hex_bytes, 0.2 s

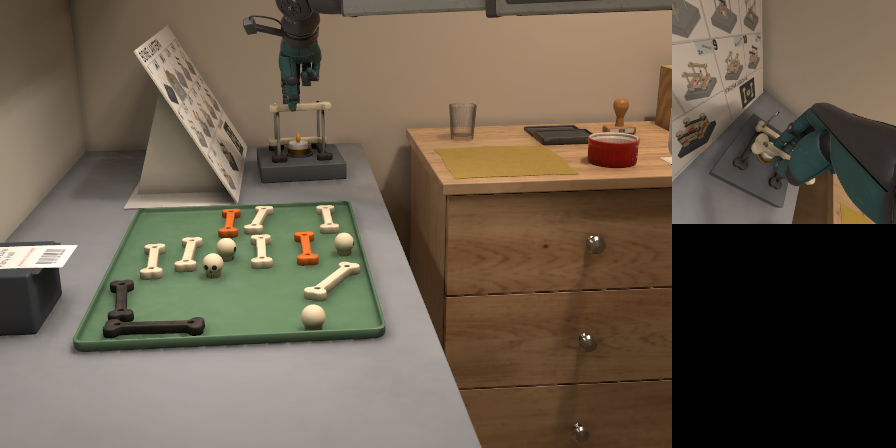R -88 289 1593, -2 100 0, -8 0 100, 9, tips 14 34 122, 24 58 122, 6 59 123, -8 28 64, -17 31 56. Base. Camera 431, -1 31 95, 100 2 0

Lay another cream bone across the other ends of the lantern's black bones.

801804839800800800FFF800800800800800800800800800800800800800800800800800800
